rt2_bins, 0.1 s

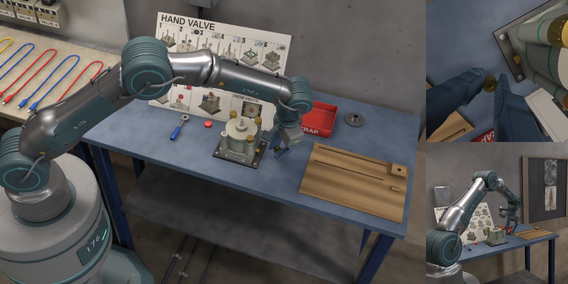R 583 376 50, -16 14 -98, -69 69 21, 19. Base. Camera 730 -508 1055, -24 62 -75, 94 35 -1

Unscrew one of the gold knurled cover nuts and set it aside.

0 128 128 121 127 127 125 255 128 128 128
